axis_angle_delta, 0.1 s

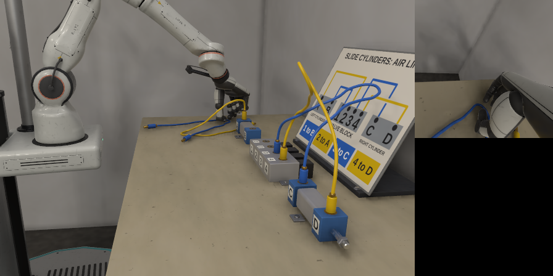R 660 94 -2, 0 0 -100, 79 61 0, 7, tips 24 46 155, 25 88 156, 9 62 105, -14 57 94, -30 56 84. Base. Camera 244 -1207 332, 24 93 -28, 97 -25 0

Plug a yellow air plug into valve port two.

position: -0.1 0.0 -0.1; rotation: -0.52 0.85 0.10 0.1; gripper: 0.2; thumb: 0.0 0.4 0.0; index: 0.0 -0.5 0.0; middle: 0.0 0.0 0.0; ring: 0.0 0.0 -0.1; little: 0.0 0.0 0.0
base: 0.0 0.0 0.0
